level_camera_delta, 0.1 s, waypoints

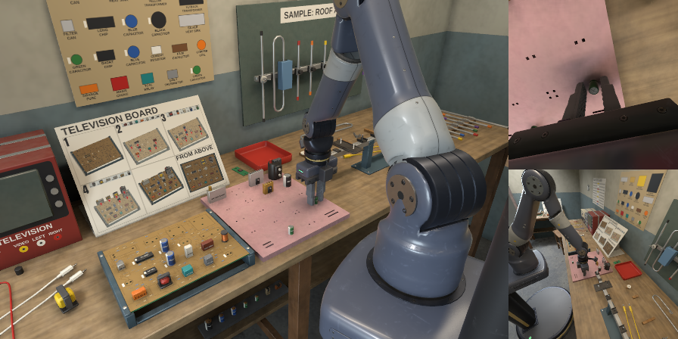R 151 548 841, 0 100 0, 82 0 57, 24. Base. Camera 564, -2 47 88, 100 4 0

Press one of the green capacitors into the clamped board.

R501499500500500500476 B500501500
